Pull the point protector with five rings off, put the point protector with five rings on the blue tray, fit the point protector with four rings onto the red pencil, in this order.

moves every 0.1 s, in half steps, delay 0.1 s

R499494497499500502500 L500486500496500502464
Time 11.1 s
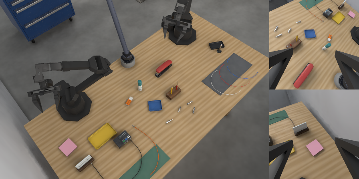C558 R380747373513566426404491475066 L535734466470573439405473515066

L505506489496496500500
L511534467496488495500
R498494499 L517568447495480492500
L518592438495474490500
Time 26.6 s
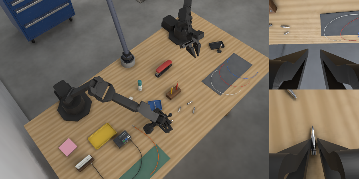C558 R532818383544587521551496414008 L577771466534570438585506553018

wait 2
R510460504499500494500
R512428500498498492500
R506404499496488491500
R497386498497476489500
R475390499496464491500
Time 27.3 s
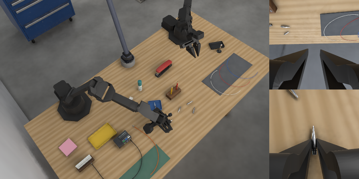C558 R531816384542588523552497414007 L577771466534570438585506553018

R452408501497458493500
R436426507499456494500
R428438517499454494500
R425448522500454496500
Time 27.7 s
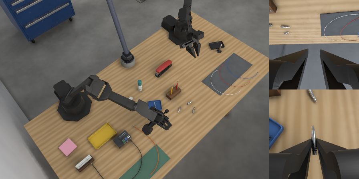C558 R523807384535588532572497431007 L577771466534570438585506553018

R422454522500452496500
R420464518500452496500
R419474516498452496500
R422484515498454496500
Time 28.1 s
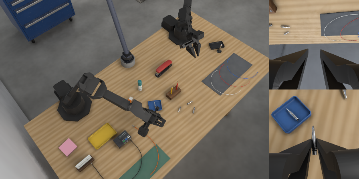C558 R510805388524588541589498454007 L577771466534570438585506553018

R425496514499454497500
R429518515500454500500
R437536515502456501500
R453540511502460501500
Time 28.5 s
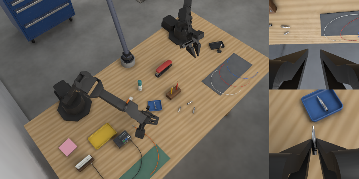C558 R497809391511588547598499479007 L577771466534570438585506553018

R470542510502466501500
R485536505500472500500
R499522502498480499500
hold
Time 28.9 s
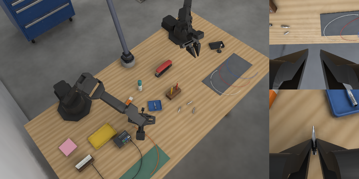C558 R492817392501587549600499498007 L577771466534570438585506553018

R510498499498494496500
hold
hold
R508490498498498496514
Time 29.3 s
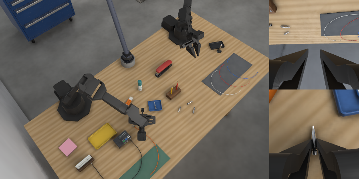C558 R492818392500588548600500501007 L577771466534570438585506553018

hold
hold
hold
hold
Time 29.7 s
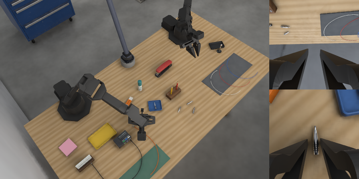C558 R491818392498587548600501502020 L577771466534570438585506553018

hold
R514466497497500493500
R512442496494500491500
R505426496489496495500
R496416500482490498500
R485432502476484504500
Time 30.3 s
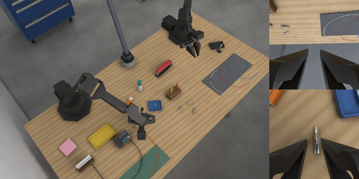C558 R490813392496589546600502504021 L577771466534570438585506553018

R475452506469480509500
R477466502467478508500
R481474500467472503500
R489476498481442488500
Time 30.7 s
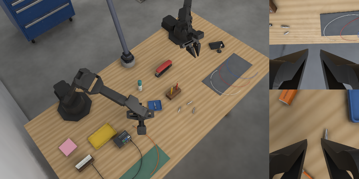C558 R487810393487594532599510513021 L577771466534570438585506553018

R498476496497406475500
R503476495511380464500
R506474494517370461500
R507474497520370461500
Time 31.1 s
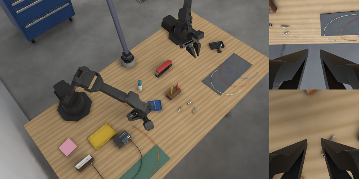C558 R485810393482595524573496569021 L577771466534570438585506553018

R508474498520368461500
R508474498520368461500
R508474498520368461500
R508474498520368461500
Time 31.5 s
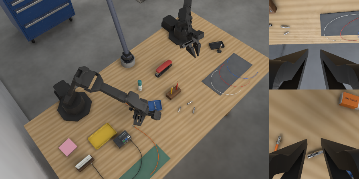C558 R485810393482595524511477597021 L577771466534570438585506553018

R508474498520368461500
R508474498520368461500
R507476497516374463500
R503476495500404477500
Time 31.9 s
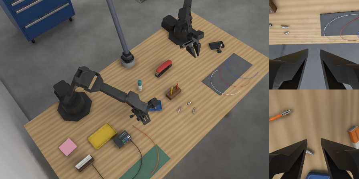C558 R485810393482595524430471565021 L577771466534570438585506553018

R499476494483438489500
R497476493466462498500
R497476493460468501500
R500474488456470499500
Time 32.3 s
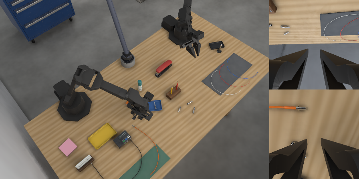C558 R484811392478597507413477543021 L577771466534570438585506553018

R504474486457470497500
R510470485457470494500
R513470487457470494500
R518468490458470492500
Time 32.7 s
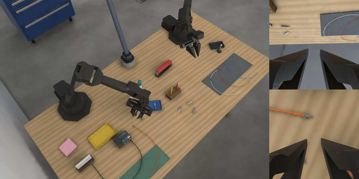C558 R484810390477595481407484533021 L577771466534570438585506553018

R521466492459468491500
R526464493460466489500
R529466495460466489500
R533478500461464490500
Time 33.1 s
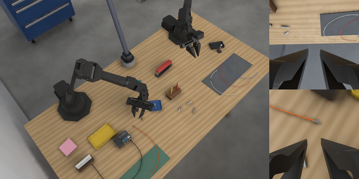C558 R486809389484589458402491519021 L577771466534570438585506553018

R536490503463464491500
R535504508469468493500
R530514509475472494500
R520514506
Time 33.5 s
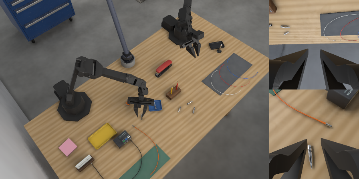C558 R491809390495580441400496503021 L577771466534570438585506553018

R513506501
hold
hold
R506514494
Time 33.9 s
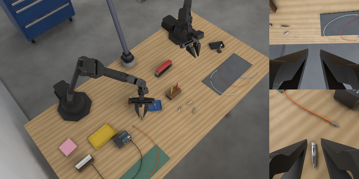C558 R492811391498579438400496499021 L577771466534570438585506553018

R506532490500500496500
R506540490
R505534489500500496500
R504520493
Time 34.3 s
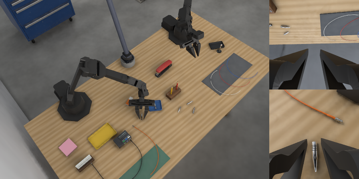C558 R493817390499579439400498499021 L577771466534570438585506553018

hold
hold
R504500498501498498479
hold
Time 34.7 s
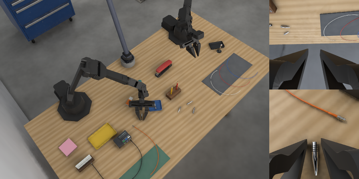C558 R493818389499579438400498499020 L577771466534570438585506553018

hold
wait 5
R507472497500500496500
R514444497501500491500
R521416501500500488500
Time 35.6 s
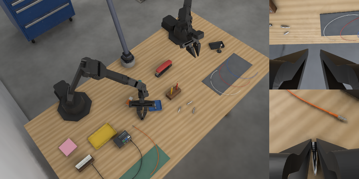C558 R493817389500579439400498497007 L577771466534570438585506553018

R534388510500502481500
R554380522500504474500
R569384536500506467500
R583400545500506462500
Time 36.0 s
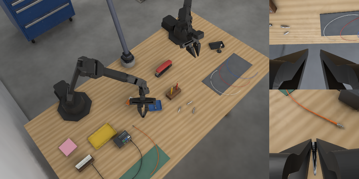C558 R497806391503579438400503499007 L577771466534570438585506553018

R583418545500512458500
R563442532504540444500
R539466517511570429500
R518482504516594418500
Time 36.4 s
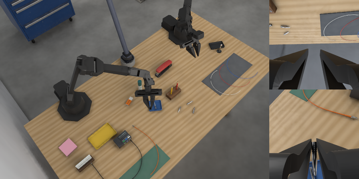C558 R508796397514577438405527513007 L577771466534570438585506553018

R510484499519604413500
R507484500518606410500
R507484500518606410500
R507486500520606411500
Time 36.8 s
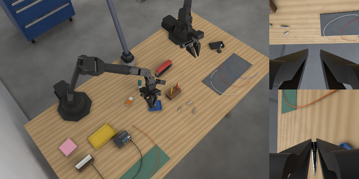C558 R508796397514577438444558559007 L577771466534570438585506553018

R511484505518598415500
R533470518515572427500
R561452538512542439500
R584438557508518449500
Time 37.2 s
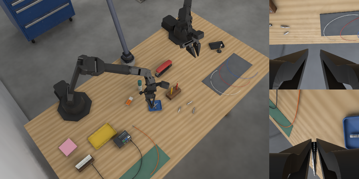C558 R510795398516577438520559578007 L577771466534570438585506553018

R596432572507508450500
R599434576508506449500
R595436578508506449500
R591440578511506448500
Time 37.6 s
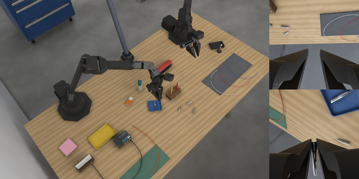C558 R524787409531574440540547579007 L577771466534570438585506553018

R587442580513506449500
R583446582515506450500
R578450587516506451500
R572458585515504453500
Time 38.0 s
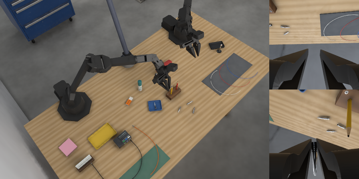C558 R537782421547568444554529579007 L577771467534570438585506553018

R567466582516504456500
R556480568514502462500
R543492553512502470500
R528492531
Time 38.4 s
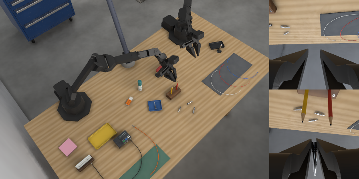C558 R546780434559562448560510579007 L577771467534570438585506553018

hold
R511480505501498491500
hold
hold
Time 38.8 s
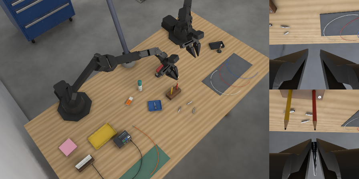C558 R548782437561560449561505579007 L577771467534570438585506553018

R502492497500500496500
R501506494
R503512492
R504508493501500494500
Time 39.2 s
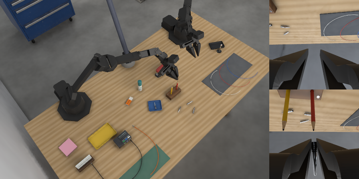C558 R548784437562560449561504579007 L577771467534570438585506553018

hold
hold
hold
hold
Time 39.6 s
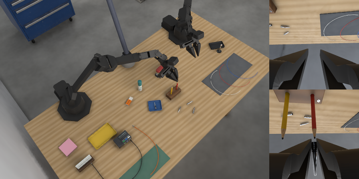C558 R548786436563560450561503579007 L577771467534570438585506553018

R505482503502500497500
R505480508503500495500
R503488507502500497500
R500498504499498497500
R501506503
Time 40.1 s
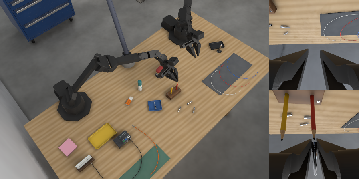C558 R548787437562560450561503579007 L577771467534570438585506553018

R502512501
R502518501500500500500
R499526502
R496534502501502503500
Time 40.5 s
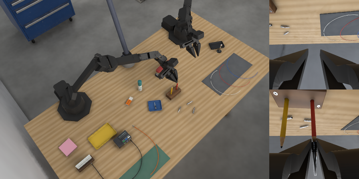C558 R548790437562560450560503580007 L577771467534570438585506553018

R493540503501502506500
R491542504
R492534505
hold
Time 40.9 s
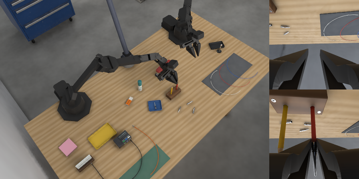C558 R548794437562560450561504579007 L577771467534570438585506553018

R493520503
hold
hold
R491490504503500502500
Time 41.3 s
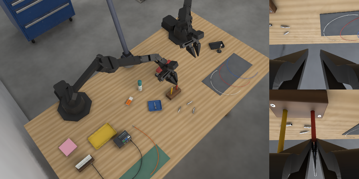C558 R548796437562561450561504579007 L577771467534570438585506553018

R488478504504500500500
R489502503503502502500
R487528501503502507500
R487544501
R486552500502504508500
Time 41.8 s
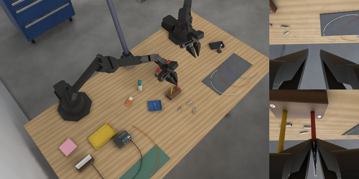C558 R548796437562561451560503580007 L577771467534570438585506553018

R486548500502504508500
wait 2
R499490502503502499500
R508448503502502489500
R511434502
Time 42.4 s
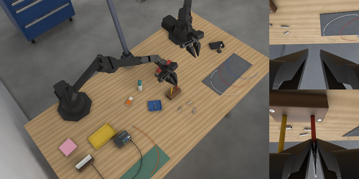C558 R548798437562561450561503579007 L577771467534570438585506553018

R512428503503500488500
R512428503
hold
hold
R508456503501500491500
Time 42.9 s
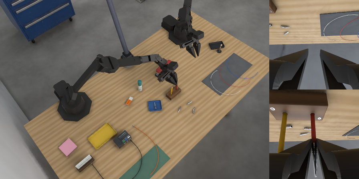C558 R548797437561561450561503579007 L577771467534570438585506553018

R504478500500500496500
R500496500501500498500
R496514500501500503500
R493524500
R491532499501500506500
R488534500500502507500
R488534500502502508500
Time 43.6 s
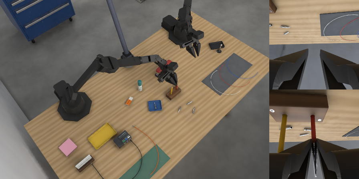C558 R548798437562561450561503579007 L577771467534570438585506553018

R488536500
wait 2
R494500499502502501500
R499470497501500494500
R501450498502498489500
R506436499503498488500
R506434499
hold
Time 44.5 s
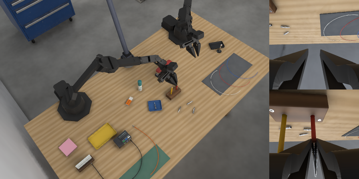C558 R548798437563561451560503580007 L577771467534570438585506553018

hold
R506434499503500488511
hold
hold
R506440499
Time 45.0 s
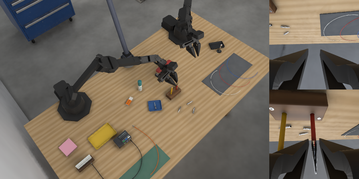C558 R548797437563560451560502580018 L577771467534570438585506553018

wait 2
R495442504501500494500
R487434509500500496500
R483400515501500494500
R485364521504498490500
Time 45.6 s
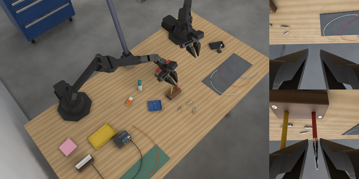C558 R547794437562561450560504580018 L577771467534570438585506553018

R484332518
R484316514
R486322508
R489342507
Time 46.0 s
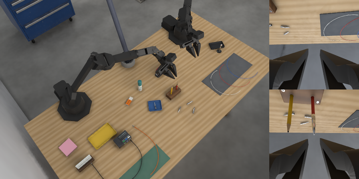C558 R544776440563561451559504580018 L577771467534570438585506553018

R492378505
hold
hold
R496440500505500489500
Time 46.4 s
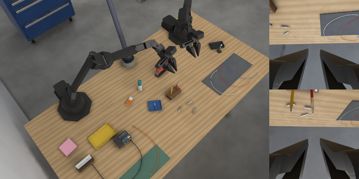C558 R544768440563561451560503580018 L577771467534570438585506553018

hold
hold
hold
hold
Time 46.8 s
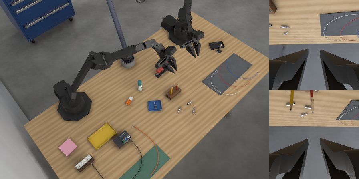C558 R544768440563561451560503580018 L577771467534570438585506553018

hold
hold
hold
hold
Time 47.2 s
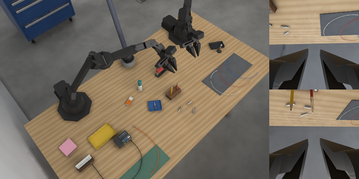C558 R544768440563561451560503580018 L577771467534570438585506553018

hold
hold
hold
hold
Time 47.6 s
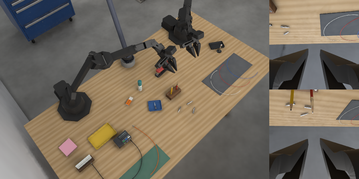C558 R544768440563561451560503580018 L577771467534570438585506553018

done
